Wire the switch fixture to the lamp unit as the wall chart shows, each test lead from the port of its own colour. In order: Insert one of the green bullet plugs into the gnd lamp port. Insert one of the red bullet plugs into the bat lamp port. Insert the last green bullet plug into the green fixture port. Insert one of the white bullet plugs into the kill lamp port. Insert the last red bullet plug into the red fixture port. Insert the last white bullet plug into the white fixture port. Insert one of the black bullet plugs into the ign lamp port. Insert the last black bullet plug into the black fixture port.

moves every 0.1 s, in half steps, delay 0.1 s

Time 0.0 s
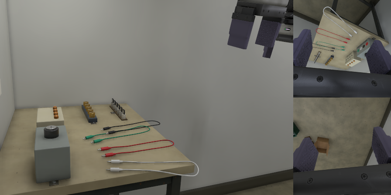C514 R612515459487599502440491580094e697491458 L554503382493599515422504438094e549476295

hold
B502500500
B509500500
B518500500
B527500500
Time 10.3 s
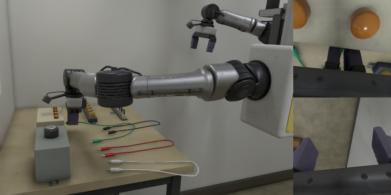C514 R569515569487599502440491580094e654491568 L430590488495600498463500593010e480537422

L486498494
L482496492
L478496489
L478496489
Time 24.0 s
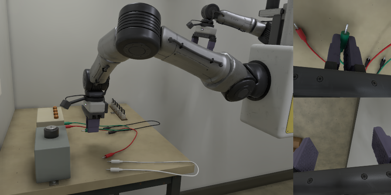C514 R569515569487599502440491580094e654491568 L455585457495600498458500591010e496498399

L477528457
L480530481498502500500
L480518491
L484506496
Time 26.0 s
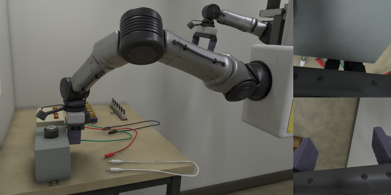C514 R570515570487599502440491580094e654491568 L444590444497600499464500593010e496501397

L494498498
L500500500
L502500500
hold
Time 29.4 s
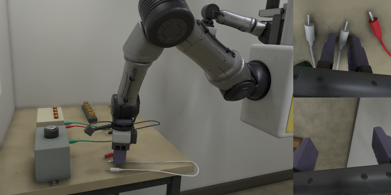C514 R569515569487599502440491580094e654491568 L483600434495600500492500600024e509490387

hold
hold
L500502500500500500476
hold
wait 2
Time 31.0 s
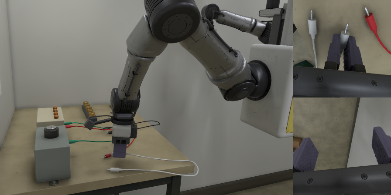C514 R569515569487599502440491580094e654491568 L482593434494600500492500600010e513487386

L436474560500484500500
L424494572500484498500
L422498572500484500500
L424502572500484502500
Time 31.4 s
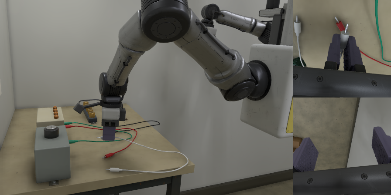C514 R569515569487599502440491580094e654491568 L471585445495600499483500599010e507489391

L426502570500484502500
L424500572502484500500e445564541
L424500570502486500500e449570541
L432504564500486502500
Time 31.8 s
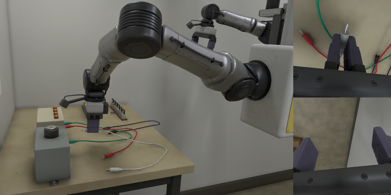C514 R569515569487599502440491580094e654491568 L455585461496600499472500596010e494501400

L443510550500488502500
L459520529
L472528505500498502500
L480522493
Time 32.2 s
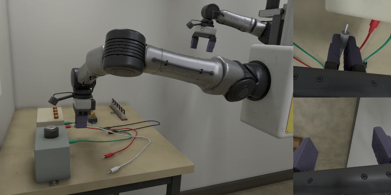C514 R569515569487599502440491580094e654491568 L442587471496600499464500593010e486513408

L482510492
L488502496
hold
hold
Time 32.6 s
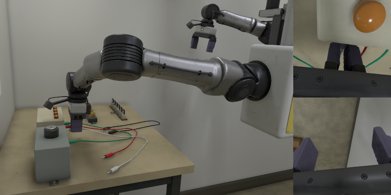C514 R569515569487599502440491580094e654491568 L439590470495600498464500593010e485516409

hold
L496500498
L492498496
L490498496
L490498496
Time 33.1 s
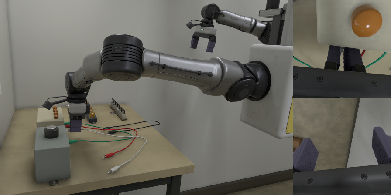C514 R569515569487599502440491580094e654491568 L438590470495600498464500593010e485516409

L486498494
L482498492
L476496489
L474494487
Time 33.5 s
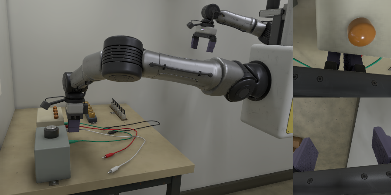C514 R570515569487599502440491580094e654491568 L436590469495600499464500593010e485516409

L472494485
L470492483
L470492485
L478494487
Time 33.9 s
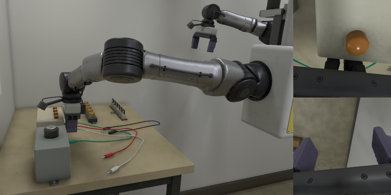C514 R570515570487599502440491580094e654491568 L435590469497600499464500593010e485517409

L486496492
L496498498
L500500500
L502500500
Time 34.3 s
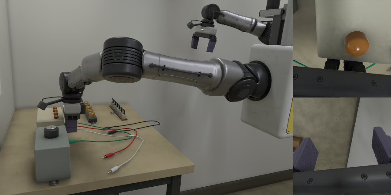C514 R569515569487599502440491580094e654491568 L435590469496600499464499593010e485517409

L504500500
hold
hold
L504500500500500498514
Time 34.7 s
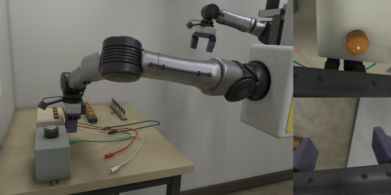C514 R569515569487599502440491580094e654491568 L435590469495600498464499593010e485517409

hold
hold
hold
hold
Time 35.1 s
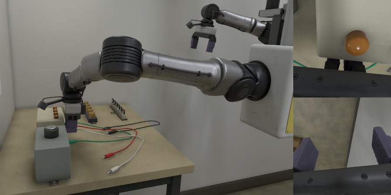C514 R569515569487599502440491580094e654491568 L435590469495600499464500593010e485517409

hold
hold
hold
L506488502
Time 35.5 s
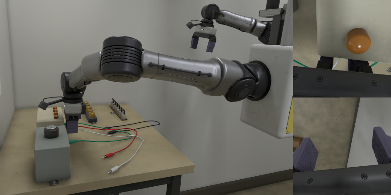C514 R569515569487599502440491580094e654491568 L435590469495600499464500593024e485517409

L518470504
L532464495500494500500
L549478479500486500500
L567494460500478500500
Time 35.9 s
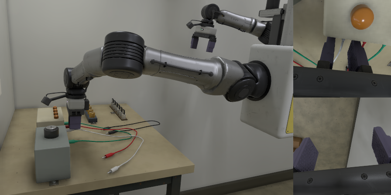C514 R569515569487599502440491580094e654491568 L439585469495600498463500593024e487513407

L583502446500470500500
L592504438500468500500e549434457
L596504437500466500500
L592504440500468498500
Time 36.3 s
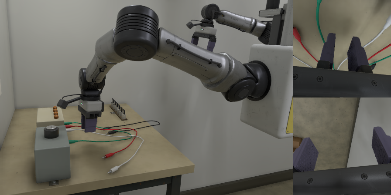C514 R569515569487599502440491580094e654491568 L455585458495600497445499584024e495499400

L581504446500470498500
L563504458500476498500
L543502473500486500500
L524500487500492500500
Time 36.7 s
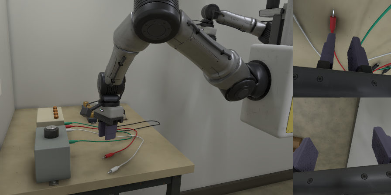C514 R569516569487599502440491580094e654491568 L472586447496600497429500570024e505488394

hold
hold
hold
hold
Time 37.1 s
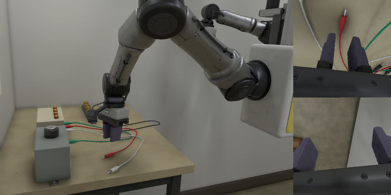C514 R569515569487599502440491580094e654491568 L475586445496600497426499567024e507486393

L500524500
L500548500500502500500
L500560502
L500558500
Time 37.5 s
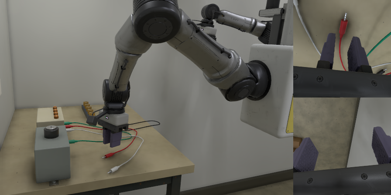C514 R569515569487599502440491580094e654491568 L475592445496600497427500568024e504489394

L500548500
L500532500
L500516500
hold
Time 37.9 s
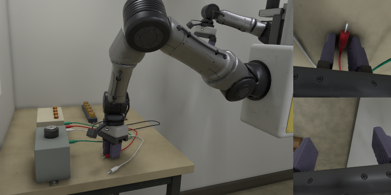C514 R569515569487599502440491580094e654491568 L475601445496600497427500568024e499494397

hold
L500502500500500500475
hold
hold
hold
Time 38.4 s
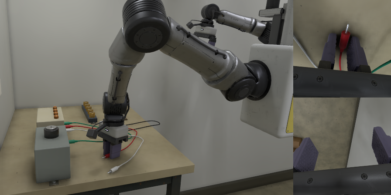C514 R569516569487599502440491580094e654491568 L475601445497600496427500568017e499494397

hold
hold
L498490500
L500466500500502500500
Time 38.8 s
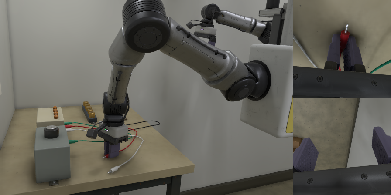C514 R569515569487599502440491580094e654491568 L475601445497600497427500568010e499494397

L498444496
L494430492500504500500
L490438482500508500500e541470473
L485458468500518500500
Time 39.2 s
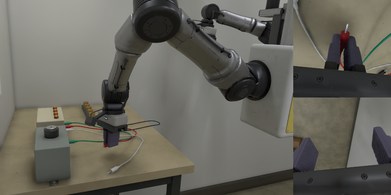C514 R569515569487599502440491580094e654491568 L474589444496600497428500570010e504488395

L477480451500528500500
L470492439500532500500
L466498431498534500500
L466500431498534500500
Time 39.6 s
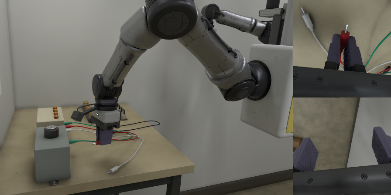C514 R569515569487599502440491580094e654491568 L469585433496600498444500583010e511486388

L470504439500530500500
L475506451500524500500
L479514467500516502500
L480526481500508502500
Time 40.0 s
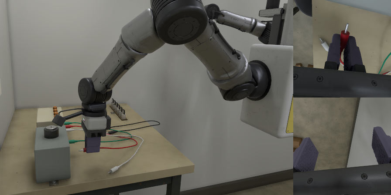C514 R569515569487599502440491580094e654491568 L463586421495600498461500592010e515488383

L480526489500504500500
L482514492
L486504496
L492500498
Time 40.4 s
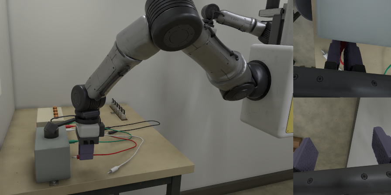C514 R569515569487599502440491580094e654491568 L459590419495600499464500593010e512492383

L498500500
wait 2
L498500498
L494500498
L490500498
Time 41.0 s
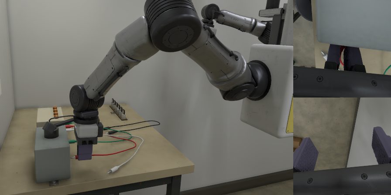C514 R569515569487599502440491580094e654491568 L458590419495600498464500593010e512492383

L488498496
L486498494
L484496494
L480496491
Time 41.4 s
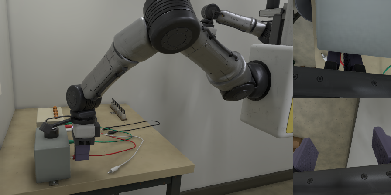C514 R569515569487599502440491580094e654491568 L456590418496600499464500593010e511493383

L476494489
L476492489
L476490489
hold
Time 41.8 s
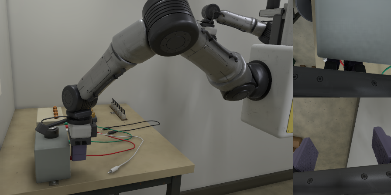C514 R570515569487599502440491580094e654491568 L455590417497600499464500593010e511494383

L476492489
L486496494
L494498498
L498500500
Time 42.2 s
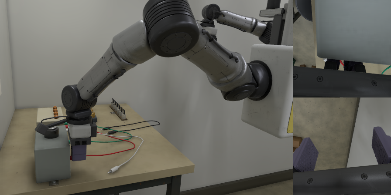C514 R570515569487599502440491580094e654491568 L455590417497600499464500593010e511494383

L502500500
hold
hold
L502500500500500500514
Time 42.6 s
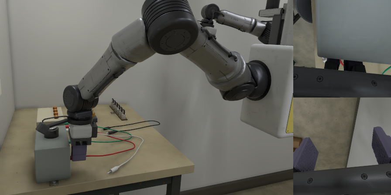C514 R569515569487599502440491580094e654491568 L455590417495600499464500593010e511494383

hold
hold
hold
hold
hold
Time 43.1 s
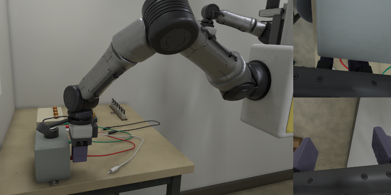C514 R569515569487599502440491580094e654491568 L455590418495600499464500593024e511494383

L502496502
L510482504
L522466507500498500500
L536470509500486500500e526474495
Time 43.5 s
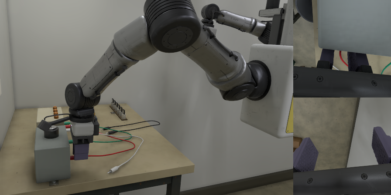C514 R569515569487599502440491580094e654491568 L456588418495600499464500593024e512493383

L548486511500470500500e524470501
L562498514500456500500e520466507
L572502514500450500500
L574506514500448500500
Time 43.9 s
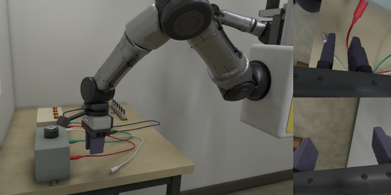C514 R569515569487599502440491580094e654491568 L468585421495600497442500582024e517486383

L570506512500450498500
L554504509500462498500
L534502507500476500500
L516500502500488500500
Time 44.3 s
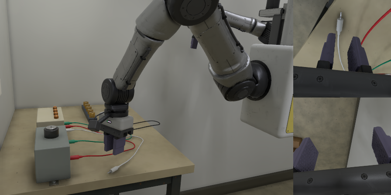C514 R569515569487599502440491580094e654491568 L481586423497600496419500559024e520478387

hold
hold
hold
L500524502
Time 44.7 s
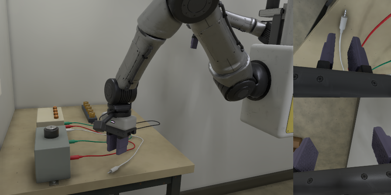C514 R569515569487599502440491580094e654491568 L482586423497600496418500557024e520477387

L500548502
L500560502
L500558500
L500548500
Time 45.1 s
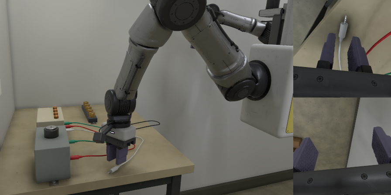C514 R569515569487599502440491580094e654491568 L482596423497600496418500557024e514481389

L500532500500500500475
L500516500
hold
hold
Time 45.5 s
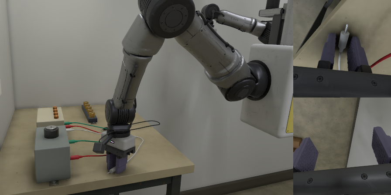C514 R569515569487599502440491580094e654491568 L482601423497600496418500557018e509486391

hold
hold
L500498500
L500476500500502500500
L498450500500506500500
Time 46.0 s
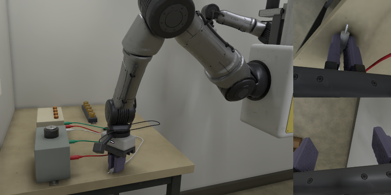C514 R569515569487599502440491580094e654491568 L482601423497600496418500557010e509486391

L490430504500508500500e546466483
L480428511500512500500e540476483
L457450525500528500500
L435476538500544500500
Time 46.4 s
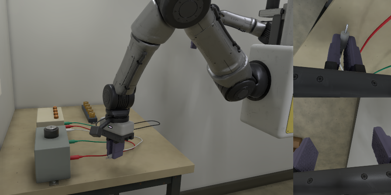C514 R569516569487599502440491580094e654491568 L480589424497600496422500562010e517480388

L419492548500552500500
L415498550500552500500
L425504542500544500500
L441508532500536502500
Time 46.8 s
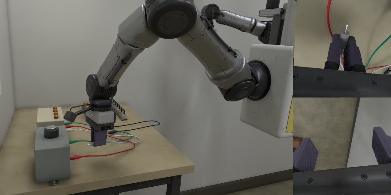C514 R569515569487599502440491580094e654491568 L464585434496600497448500585010e510487389

L460520517500522502500
L472530503500510502500
L478524493
L480510491
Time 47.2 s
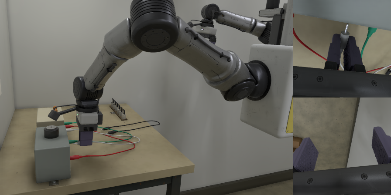C514 R569515569487599502440491580094e654491568 L454589438495600498464500593010e503494392

L488502494
hold
hold
hold
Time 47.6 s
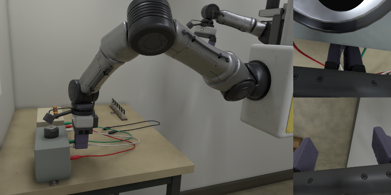C514 R569515569487599502440491580094e654491568 L452590437495600498464500593010e502496392

L496500500
L492500498
L490498496
L490498496
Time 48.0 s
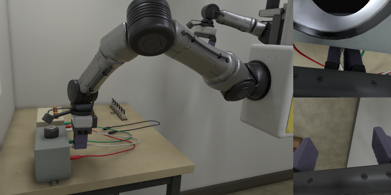C514 R569515569487599502440491580094e654491568 L451590436495600498464500593010e501496393

L486498494
L482496492500500500500
L476494489
L476494489
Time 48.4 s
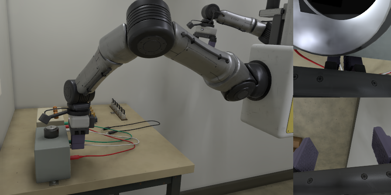C514 R569515569487599502440491580094e654491568 L449590436496600498464500593010e501497393

L472492487
L470492485
L472492487
L478492489
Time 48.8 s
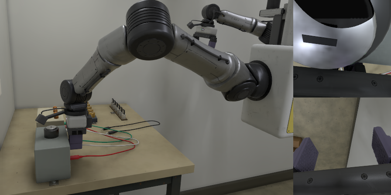C514 R570515569487599502440491580094e654491568 L448590435497600499464500593010e500498393

L486496494
L496498498
L500500500
L502500502
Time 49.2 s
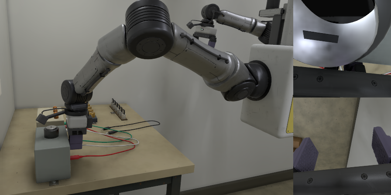C514 R569515569487599502440491580094e654491568 L448590435496600498464500593010e501497393

L504500502
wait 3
L504500502500500500514
hold
hold
